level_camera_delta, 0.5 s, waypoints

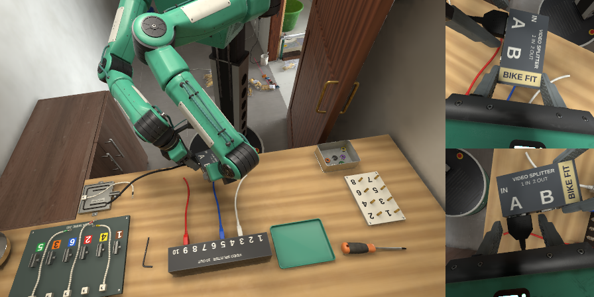R -148 659 431, 37 93 6, 45 -12 -89, 60. L -64 662 380, -36 87 35, 88 19 44, 65. Camera 830, -5 81 58, 100 6 0

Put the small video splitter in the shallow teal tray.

R465459493 L507500497501498500490
